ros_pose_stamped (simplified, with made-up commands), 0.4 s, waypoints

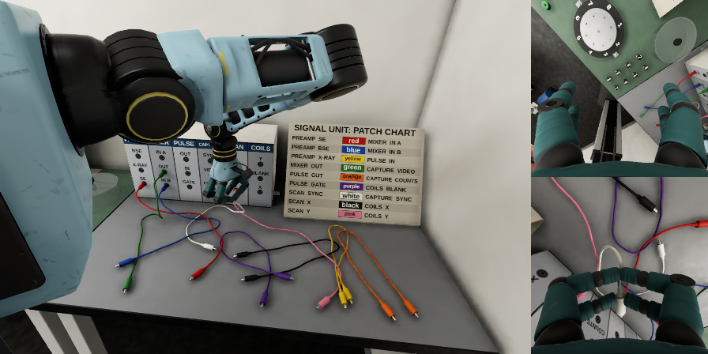R 328 -426 101, -2 -3 -100, -33 94 -2, 0, tips 19 -5 108, 19 6 108, -19 12 107, -19 -10 107. L 547 106 361, 0 0 -100, 29 -96 0, 112, tips 19 66 131, 19 -66 131, -19 -66 131, -19 66 131. Base. Camera -256 -198 520, 76 -44 -48, -49 -87 3
right_pose: {position: {x: 0.3275, y: -0.4257, z: 0.1007}, orientation: {x: 0.168, y: -0.986, z: 0.011, w: 0.013}}
right_gripper: {position: 0.0000}
right_thumb: {thumb_x: 0.0186, thumb_y: -0.0046, thumb_z: 0.1078}
right_index: {index_x: 0.0186, index_y: 0.0065, index_z: 0.1078}
right_middle: {middle_x: -0.0186, middle_y: 0.0118, middle_z: 0.1066}
right_ring: {ring_x: -0.0186, ring_y: -0.0103, ring_z: 0.1074}
left_pose: {position: {x: 0.5471, y: 0.1061, z: 0.3613}, orientation: {x: -0.989, y: -0.148, z: 0.002, w: 0.000}}
left_gripper: {position: 0.1117}
left_thumb: {thumb_x: 0.0186, thumb_y: 0.0661, thumb_z: 0.1310}
left_index: {index_x: 0.0186, index_y: -0.0661, index_z: 0.1310}
left_middle: {middle_x: -0.0186, middle_y: -0.0661, middle_z: 0.1310}
left_ring: {ring_x: -0.0186, ring_y: 0.0661, ring_z: 0.1310}
base: {forward: 0.0000, left: 0.0000, turn_left: 0.000}

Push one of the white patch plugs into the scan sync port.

right_pose: {position: {x: 0.3434, y: -0.4331, z: 0.1025}, orientation: {x: -0.237, y: -0.971, z: 0.000, w: 0.008}}
right_thumb: {thumb_x: 0.0186, thumb_y: 0.0051, thumb_z: 0.0996}
right_index: {index_x: 0.0186, index_y: -0.0098, index_z: 0.0936}
right_middle: {middle_x: -0.0186, middle_y: -0.0017, middle_z: 0.0959}
right_ring: {ring_x: -0.0186, ring_y: 0.0048, ring_z: 0.0951}
